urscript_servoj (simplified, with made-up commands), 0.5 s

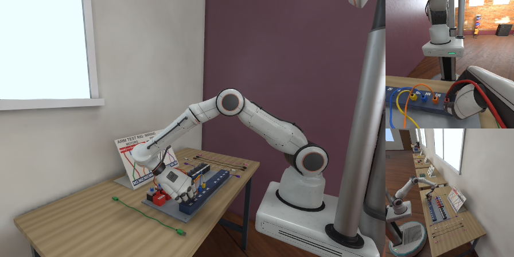R joints -26 50 80 -143 -120 89, 489 133 71, -3 -58 -82, -99 14 -6, 0, tips 19 53 177, 23 79 179, 9 64 88, -14 61 79, -31 60 72. Torso joints 521. Base. Camera 72 791 533, 52 -83 -19, -85 -53 2
servoj([-0.4522, 0.8657, 1.3904, -2.4935, -2.0931, 1.5563])
rq_move(255)
set_thumb([0.019, 0.053, 0.177])
set_index([0.023, 0.079, 0.179])
set_middle([0.009, 0.064, 0.088])
set_ring([-0.014, 0.061, 0.079])
set_little([-0.031, 0.060, 0.072])
set_torso([0.521])
set_base([0.000, 0.000, 0.0000])

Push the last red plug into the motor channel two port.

servoj([-0.4499, 0.8547, 1.3954, -2.4869, -2.1007, 1.5586])
set_thumb([0.019, 0.051, 0.177])
set_index([0.023, 0.081, 0.179])
set_middle([0.009, 0.064, 0.089])
set_little([-0.031, 0.060, 0.071])
set_base([0.000, 0.000, 0.0002])
